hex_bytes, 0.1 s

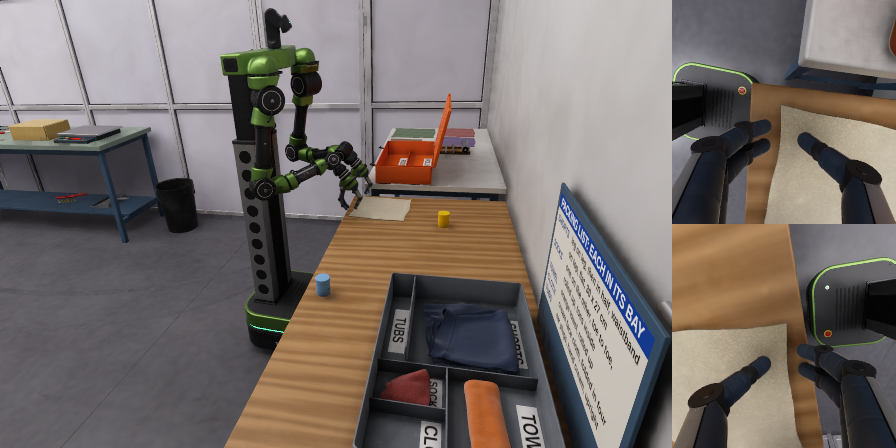R 34 808 1918, 6 100 0, -94 6 34, 28, tips 0 -23 146, 12 22 147, -12 22 147. L 93 808 2102, 6 100 6, 98 -5 -20, 28, tips 0 23 145, 12 -22 146, -12 -22 147. Base. Camera 849, -2 42 91, 100 5 0

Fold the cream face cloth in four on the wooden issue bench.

80180984B800800800C728008008008008008008008008007FA7FC850800800800C74800800800800800800800800800800800800
